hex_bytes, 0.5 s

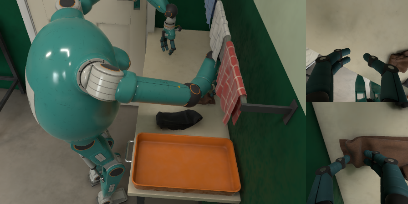R 322 947 969, 7 100 2, -100 7 5, 32, tips 0 -25 145, 12 24 146, -12 24 147. L 122 873 1233, 2 100 -3, 50 -4 -86, 31, tips 0 24 145, 12 -24 146, -12 -24 146. Base. Camera 1760, 3 72 69, 100 -4 0

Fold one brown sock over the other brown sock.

83A81A6F098F7927FBBA6800800800800800800800800800680AC387373F81A77EBC7800813800800800800800800800800800800
